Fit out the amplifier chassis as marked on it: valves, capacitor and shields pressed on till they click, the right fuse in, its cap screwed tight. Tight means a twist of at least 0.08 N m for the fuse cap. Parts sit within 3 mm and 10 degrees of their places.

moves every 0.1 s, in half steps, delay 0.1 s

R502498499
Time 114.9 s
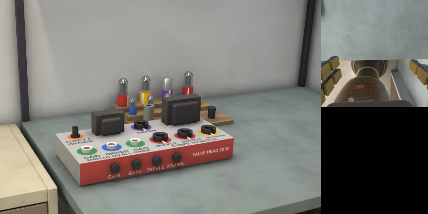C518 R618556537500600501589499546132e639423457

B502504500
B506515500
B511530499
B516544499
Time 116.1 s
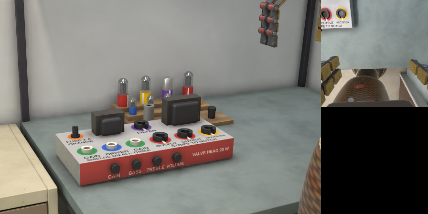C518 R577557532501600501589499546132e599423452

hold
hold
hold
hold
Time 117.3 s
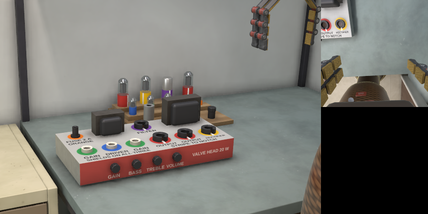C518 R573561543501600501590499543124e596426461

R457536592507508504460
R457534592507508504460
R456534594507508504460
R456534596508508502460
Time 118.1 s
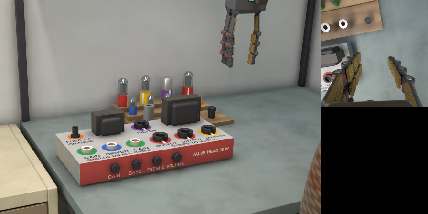C518 R555576582498600507595499532052e584445493

R456534596507508504500
R456532596508508502500
R456532596508508502500
R453528597508508502500
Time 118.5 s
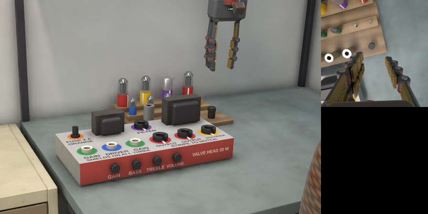C518 R546584601498600509596500527046e578459507

R453524599508508502500
R453516599508508502500
R455512600508508502500
R456506594508508502500
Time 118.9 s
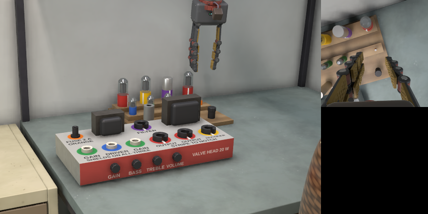C518 R536589621498599513598500521046e572477519

R461502585508508502500
R470498565
R480496542
R493494519504502501500
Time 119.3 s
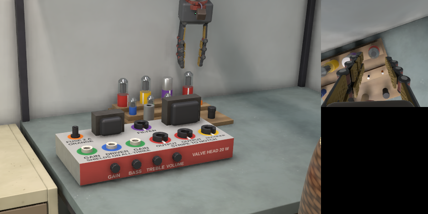C518 R529591637498599516599500517046e567499528

hold
hold
hold
hold
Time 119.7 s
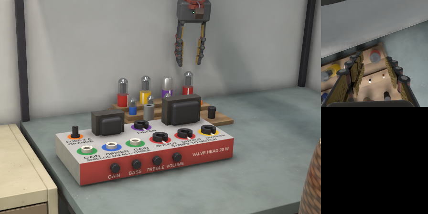C518 R528590639498599517599500516046e566503529

R501498496
R501500496
R503514497
R504534499502504501500
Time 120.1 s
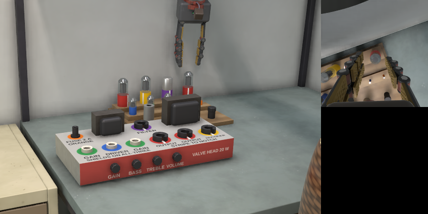C518 R528591639498599517599500516046e566504529

R506554500502506501500
R504564499504506501500
R503572495
R504572493502504501500
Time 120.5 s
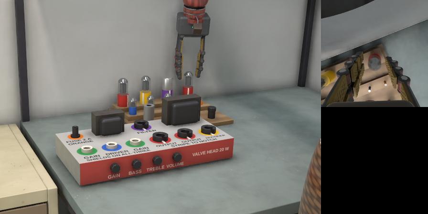C518 R529602640498598518599500513046e566510530

R503560495
R503546495502500501476
R502524494
R502506494
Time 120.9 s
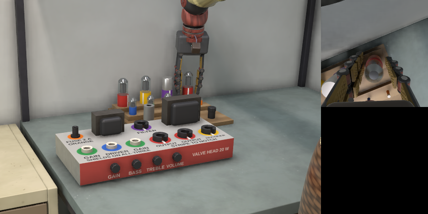C518 R529615640498598519599500512046e566517531

hold
hold
hold
hold
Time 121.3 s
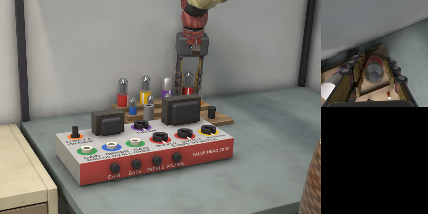C518 R528615640498598519599500512036e566518531

R503496495
hold
hold
hold
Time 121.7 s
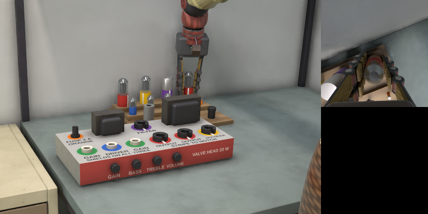C518 R528615640498598519599500512031e566518531

hold
R504494491
R505492489
hold
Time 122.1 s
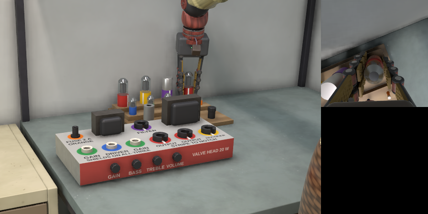C518 R529615640498598519599500512031e566517531

hold
R504494493
hold
hold
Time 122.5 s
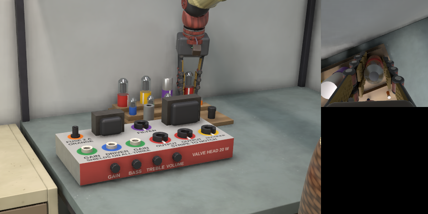C518 R529615639498598519599500512031e566515531

R503492495
R503488495
R503482495
R502476494
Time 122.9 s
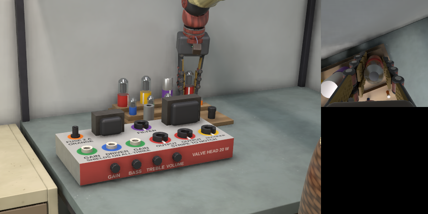C518 R529614639498598519599500512031e566515531

R502462494
R502444494
R501416488500498500500
R500396475500494500500
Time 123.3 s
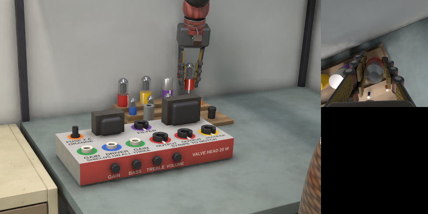C518 R529606639498598519599500512031e566510530

R500394454500492500500
R498408429498490499500
R496434408498488499500
R493456393498488499500
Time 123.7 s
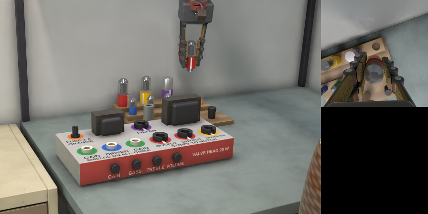C518 R529587629496598520598500518031e567488523

R491476384498488499500
R493488380498488499500
R493492380498488499500
R494494381498488499500
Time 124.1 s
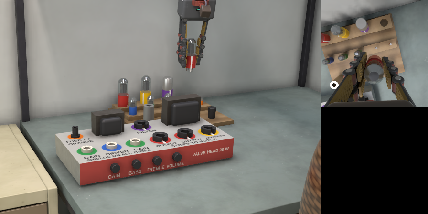C518 R526583606495598520597500526031e568467510

R493494380498488499500
R493494378496488499500
R495494379496488501500
R494494381498488501500
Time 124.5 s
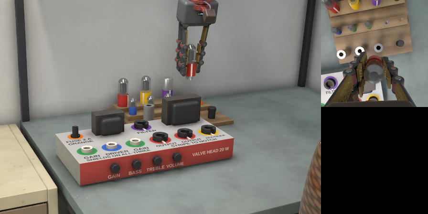C518 R525583582494598519594499534031e569454496

R494494381498488499500
R494492381498488499500
R494494381498488499500
R494498383498488501500
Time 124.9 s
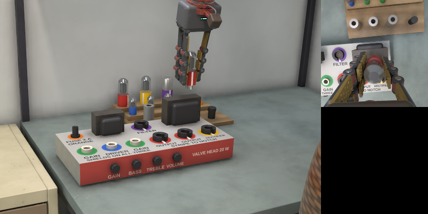C518 R523582559492598518591500542031e570445482

R495514393498488499500
R496540414498488499500
R499556442498492499500
R501552471498496501500
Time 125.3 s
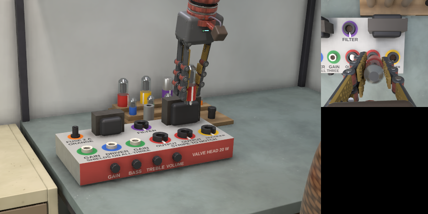C518 R521588539491598517587499549031e570440473

R502532492499498502500
hold
R503500497
hold
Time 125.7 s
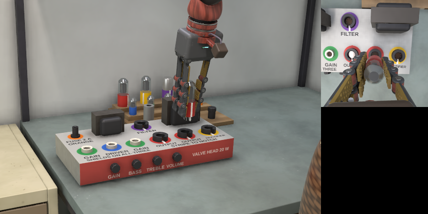C518 R521594537490598516586500550031e568444475

hold
R502496501
hold
hold
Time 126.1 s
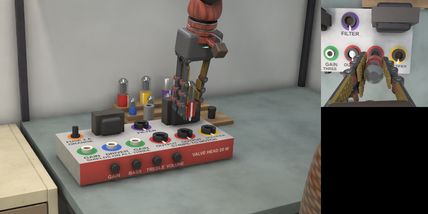C518 R521594537490598516586500550031e567444474

hold
R504496501
R503496503
hold
hold
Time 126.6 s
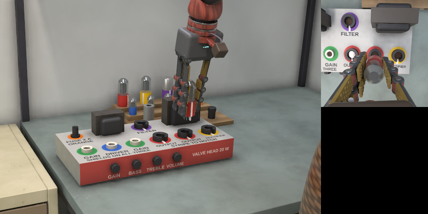C518 R521594537490598516586500550031e568444475

hold
R499508504502498501500
R497520510
R498528508501498502500
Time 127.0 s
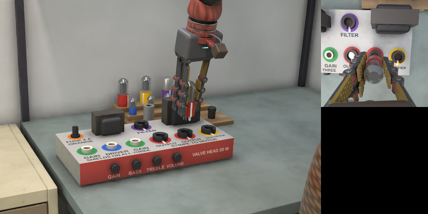C518 R521595538490598517586500551031e567444475

R501522504
R502510501
hold
hold
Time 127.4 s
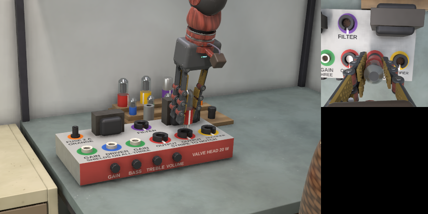C518 R520600539489598517586501551031e565447478

hold
hold
R505502497
R505508497
R505512497
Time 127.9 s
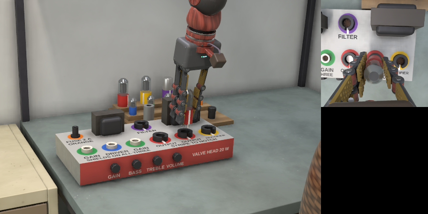C518 R520600539489598517586501551031e565447478

R502512499
R502514499
R502520499
R505522497
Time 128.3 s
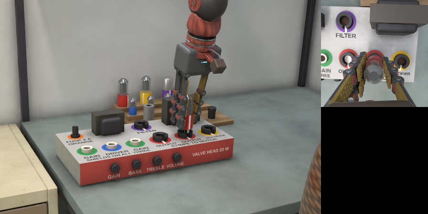C518 R520603539489598517586501551031e564449480

R505526495
R506528493
R506530493
hold
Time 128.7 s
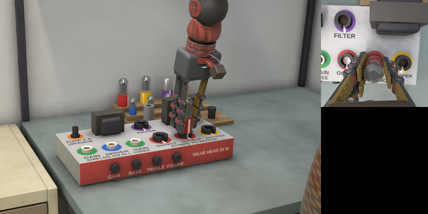C518 R520605539489598518586501551031e563451481

hold
R505514495
R503504497499500498512
R502502499
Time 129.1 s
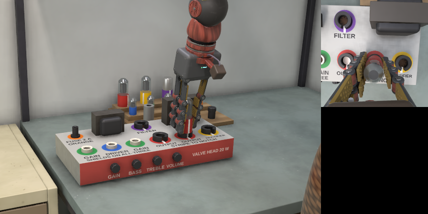C518 R520605539488598518586501552031e563451481

R502500499
hold
hold
hold
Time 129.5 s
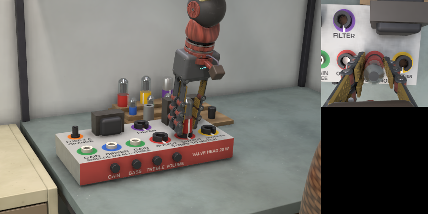C518 R520606539490598517586500551041e563451481

R505494497
hold
hold
hold
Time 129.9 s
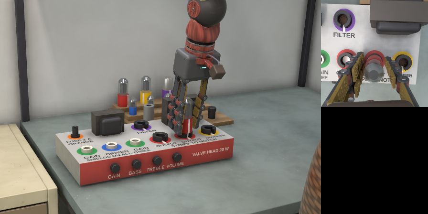C518 R520605539490598518586500552043e563451481

R502470501
R502440501
R502406501
R502392499
R494388513500498500500
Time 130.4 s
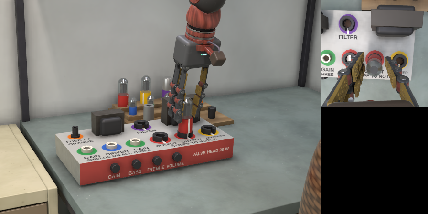C518 R520596539490598518586500551043e567445476

R484402531498494499503
R467444562498490499500
R454488587498488499500
R449518600498488499500
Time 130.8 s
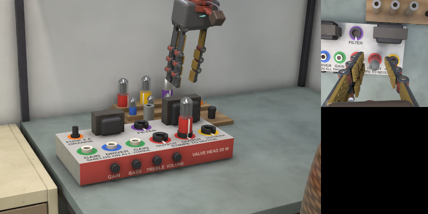C518 R517577544489598517584500555044e571439472

R448522604498488499500
R451520599500488500500
R452518597502488501500
R450520594502488501500
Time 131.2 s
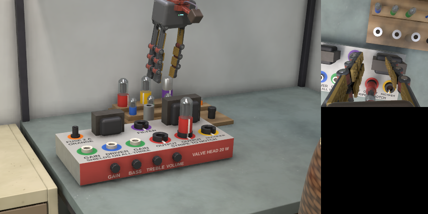C518 R506582565489598514579500561046e563450487

R449520598502488501500
R449522600502486501500
R449522600501486502500
R449522598501488502500
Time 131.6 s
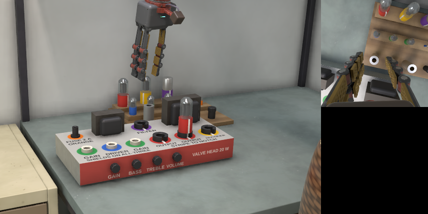C518 R496586585489599513573500568046e555465500

R450520596502488501500
R454518587502488501500
R461516579501490502500
R469512562501492502500
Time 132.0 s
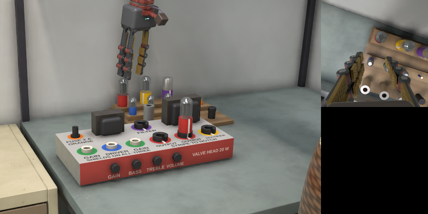C518 R485591604488599511567500574046e548487513

R480508544
R489502524504496501500
hold
hold
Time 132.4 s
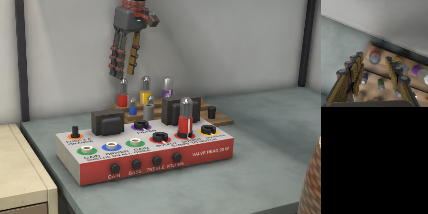C518 R480594615487599510564500577046e545506519

hold
hold
hold
hold
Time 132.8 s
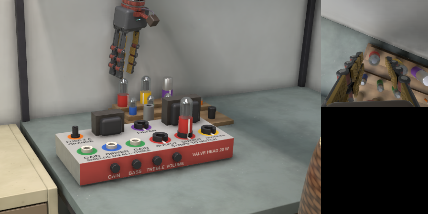C518 R480593615487598511563499577046e545506519

R506498493
hold
hold
hold
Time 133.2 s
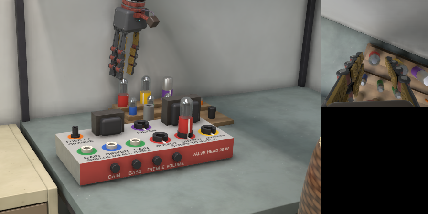C518 R480594615487598511563499577046e545505519

R503520497499514502500e494544509
R502548499499528502500e489560510
R505572497500532500500e487574509
R504572499500528500500
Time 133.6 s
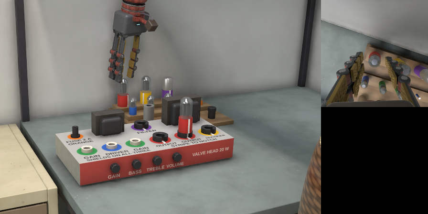C518 R480598615487598512570500571046e545508519

R505568495500518500500
R503556495500508500476
R503532495502500501500
R506514493
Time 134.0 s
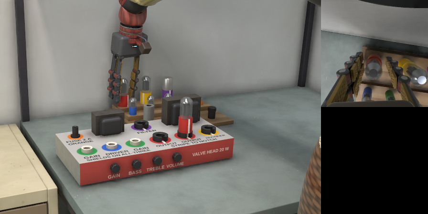C518 R480613615490599513579500561046e543518520

hold
hold
hold
hold
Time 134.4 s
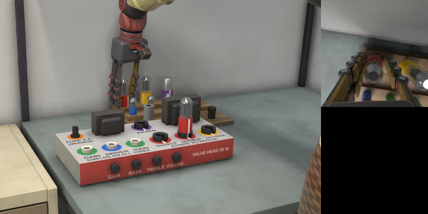C518 R480615615489598514579500561038e543518520

hold
hold
hold
R505492495
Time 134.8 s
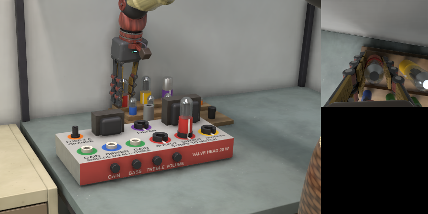C518 R480615615489598514579500561031e543519520

R505488495
R505480495
R505470495
R506452491500502500500
